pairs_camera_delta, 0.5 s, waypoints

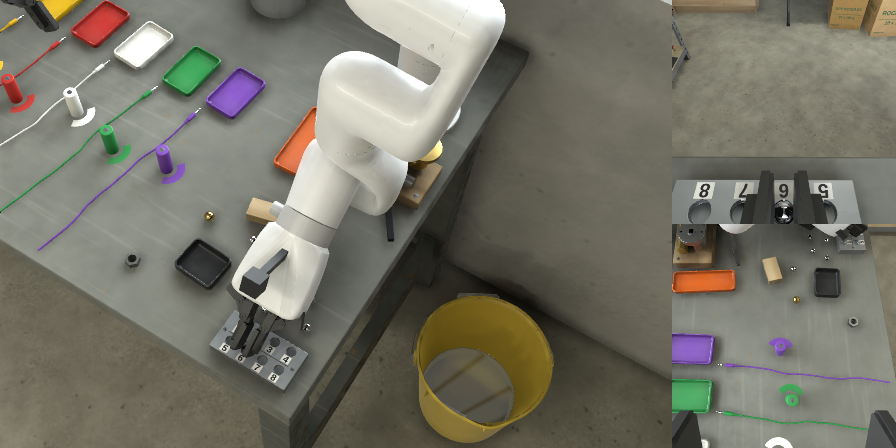R -333 -284 1072, 44 72 53, -55 69 -48, 89. L -113 147 1112, -46 89 8, -86 -46 24, 11. Camera 1079, 3 -50 -86

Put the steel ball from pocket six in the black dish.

L: position x=-9 y=-28 z=-13 rotation rx=+2.3 ry=+3.7 rz=+1.9 grip=-11
